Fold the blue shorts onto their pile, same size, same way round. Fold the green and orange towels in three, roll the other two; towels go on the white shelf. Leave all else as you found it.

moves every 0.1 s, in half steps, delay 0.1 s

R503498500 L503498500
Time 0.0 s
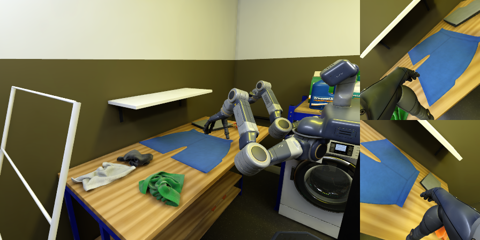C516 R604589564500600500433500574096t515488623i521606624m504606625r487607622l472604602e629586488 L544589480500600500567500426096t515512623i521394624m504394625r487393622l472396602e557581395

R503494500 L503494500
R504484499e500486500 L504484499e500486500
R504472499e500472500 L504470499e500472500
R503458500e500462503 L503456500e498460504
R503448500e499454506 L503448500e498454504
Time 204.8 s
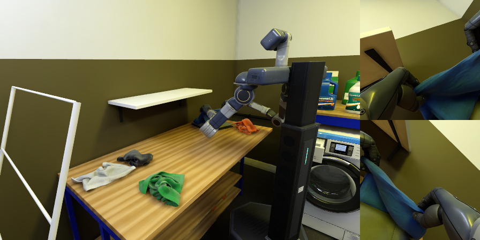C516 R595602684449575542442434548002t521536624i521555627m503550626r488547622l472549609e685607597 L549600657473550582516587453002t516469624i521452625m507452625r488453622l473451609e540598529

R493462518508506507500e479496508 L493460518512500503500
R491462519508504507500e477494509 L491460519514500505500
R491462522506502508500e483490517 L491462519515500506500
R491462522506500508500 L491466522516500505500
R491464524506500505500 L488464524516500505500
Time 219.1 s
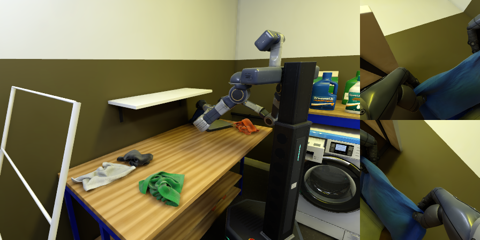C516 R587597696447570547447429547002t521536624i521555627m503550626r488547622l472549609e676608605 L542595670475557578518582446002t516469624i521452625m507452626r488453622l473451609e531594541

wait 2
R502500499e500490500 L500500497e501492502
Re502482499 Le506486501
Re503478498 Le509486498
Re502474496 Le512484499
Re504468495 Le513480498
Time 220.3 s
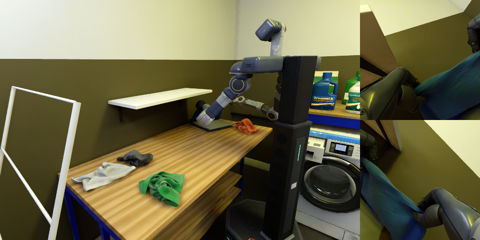C516 R587598696447570547447429547002t521536624i521555627m503550626r488547622l472549609e678594603 L542595670475557578518582446002t516469624i521452625m507452626r488453622l473451609e537583540

Re505472504 Le507478502
Re502478503 Le505482504
R500496497 L500496497
L500496497
hold
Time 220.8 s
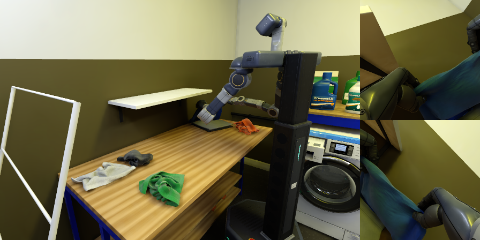C516 R587598696447570547447429547002t521536624i521555627m503550626r488547622l472549609e679589603 L542595670475557578518582446002t516469624i521452625m507452626r488453622l473451609e538580540

hold
hold
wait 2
R504498492499500498500 L504500492497500500500
R508500484498500497500 L506502485
R509502476496500495500 L511504477496500498500
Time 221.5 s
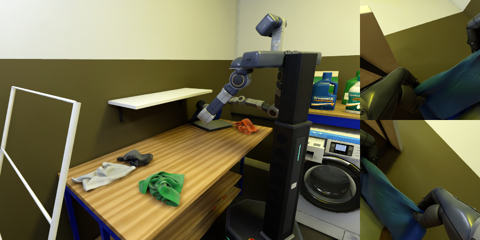C516 R588598695448572547446430548002t521536624i521555627m503550626r488547622l472549609e679590601 L542596668475558577518581445002t516469624i521452625m507452626r488453622l473451609e538581538

R511504474495500496500 L511506472496498498500
R513506470495500496500 L513508470494498499500
R515508469495500494500 L513510470493500498500
R513510470495500494500 L513512470493500498500
R513510470495500494500 L513512470493500498500e502502479
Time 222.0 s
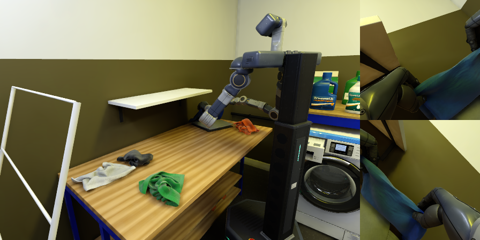C516 R591600687452576543443435551002t521536624i521555627m503550626r488547622l472549609e678594593 L545599661475563574520578441002t516469624i521452625m507452626r488453622l473451609e540584532

R514510472495500494500 L513514470493500498500e500502480
R514512472495500494500 L513514470493500498500
R514514472494500495500 L511516472493500498500
R513514473495500496500 L511516472493500498500
R513516473496500495500 L511518472493500498500
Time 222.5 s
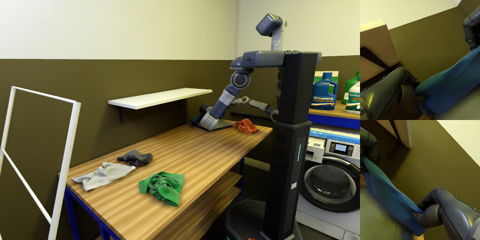C516 R595605680456580539440441554002t521536624i521555627m503550626r488547622l472549609e678596586 L549604653476568569522573436002t516469624i521452625m507452626r488453622l473451609e541586526

R513518473495500494500 L513520473494500499500
R514518475495500494500 L513520473494500499500
R512520476496500495500 L511520474493502498500
R512520476496500495500 L512520476493502498500
R512522476495498494500 L512520476493500498500
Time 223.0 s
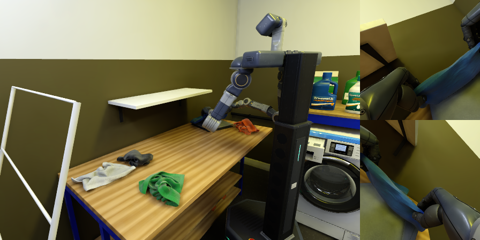C516 R598610673460584536437446556002t521536624i521555627m503550626r488547622l472549609e678597578 L552610646478572566523569431002t516469624i521452625m507452626r488453622l473451609e543588520

R512522476494498495500 L512522476492500496500
R513522478494500495500 L511524477492500496500
R512524479495500494500 L511524477493500498500
R511526477495500494500 L512524479493500498500
R512526479495500494500 L512524479492500499500
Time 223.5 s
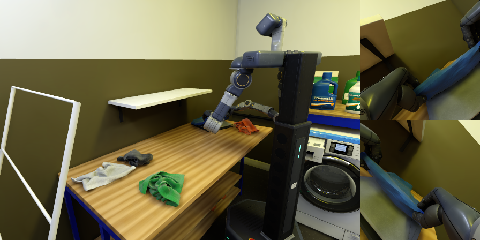C516 R601618667464588531434453558002t521536624i521555627m503550626r488547622l472549609e678598572 L555617640480577560525564427002t516469624i521452625m507452625r488453622l473451609e545588516

R511526482495500494500 L512524479492500499500
R510524483496500495500 L510524483493500498500
R509524486496500495500 L509522486493500498500
R509520488 L508518487493500498500
R506514491498500497500 L506514491
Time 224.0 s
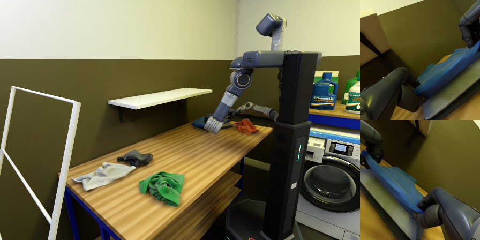C516 R603625663468590528432457560002t521536625i521555627m503550626r488547622l472549609e677598568 L557624636481581555526558423002t516469624i521452625m507452625r488453622l473451609e545589514

L504506495497500500500
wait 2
L500500497
hold
R503500498
R504500499 L503498500
R507498502 L506498501
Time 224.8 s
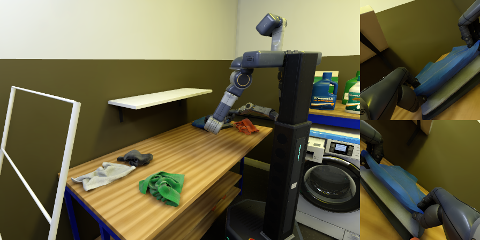C516 R604625663469591528432458560002t521535625i521555627m503550626r488547622l472549609e677598568 L558625636481582554526557422002t516469624i521452625m507452625r488453622l473451609e545589515

R510498503 L508498501
R510498503 L510498503
R507498502
hold
L502498499
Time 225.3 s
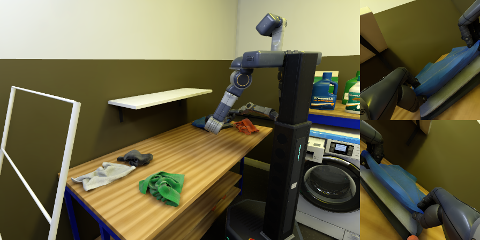C516 R605625663469591528432458560002t521535625i521555627m503550626r488547622l472549609e677598568 L559625636481582554526557422002t516469624i521452625m507452625r488453622l473451609e546589515

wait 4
L503500500
hold
hold
hold
Rt498529487i499479491m501492496r499502500l500502501 L502500499t503469487i498516492m498509495r500499500l499498500
Rt496515494i500493497m501502498r499508500l499507501 Lt501482495i500503498m497499498r499492500l498492501
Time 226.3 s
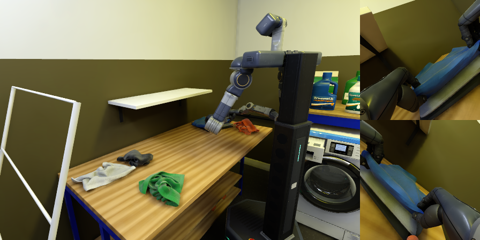C516 R605625663469591528432458560002t521535625i520555627m503550626r488547622l472549609e677598568 L559625637481582554526557422002t516469624i521452625m508452625r488452622l473451609e546589516

Rt495498499i501507499m501513500r499520502l499514501 Lt499498500i501488501m497487500r499484500l498485501
Rt495491500i501514500m501513500r500514500l500515500 Lt499504501i500483501m498484500r500483500l500485500
Rt494489500i500511498m500513499r501508499 Lt499507501i499483500m498484500
Rt496491500m500507499r501505499l501507499 Lt499507501i499490499m498491500l501494499
R500498497501500502500t499498500i500501499m500503500 Lt499504500i500498499m499497500r500498500l501496499
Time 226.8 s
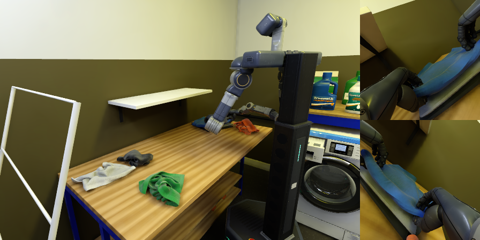C516 R605625664469591528432459560027t515526624i521568625m504567625r488565622l472567609e677598568 L559625637481582554526557422027t515474625i521432625m504432625r487434622l472433610e546589516

Ri500499500 Lt499500500i500501500m500501500
Rm500499500 Lt500498500
Rm500499500
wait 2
R504496495499500498500t500491500i500509500m500509500r500509500l500510500 L504494495499500498500t500508500i500492500m500492500r500492500l500492500
R507490490t500483500i500517500m500517500r500516500l500518500 L507490490t500516500i500484500m500484500r500484500l500484500
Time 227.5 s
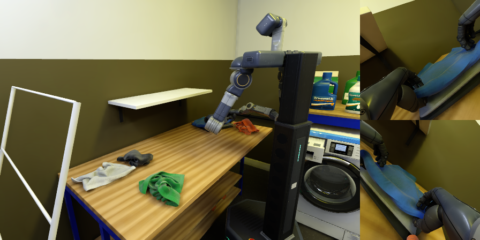C516 R605625663469591528432458560027t515526624i521567625m504567625r488568622l472569609e677598567 L559625637481582554526557422026t515474625i521432625m504433625r487432622l473430609e546589516

R509484486496500498500m500515500r500515499 L506484485497500500500t500515500i500485500m500485500r500485500l501487500
R510480483495500496500 L510480483494500499500
R510476483495500494500r500503500 L510476483493500498500l500497500
R511472484494500492500 L510474483490500497500l499497500
R511470484494500492500 L510472483490500497500
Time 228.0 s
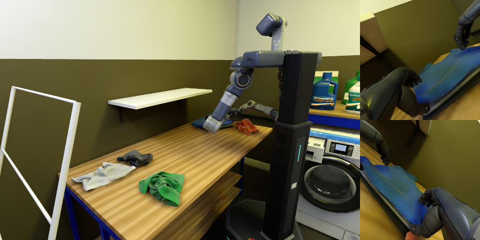C516 R608620659473593524430463562060t515509624i521584625m504584625r488585622l472587609e677598566 L561620633483585550528553420059t515490625i521416626m504416625r487416622l473414609e542587515

R511470484494500492500 L511470484490502497500
R508470487492500493500 L509470488489502496500
R504468492492500493500 L506468491489500496500
R502470496492500493500 L502470493490500497500
R502474499495500494500 L502474496490500497500e540526493
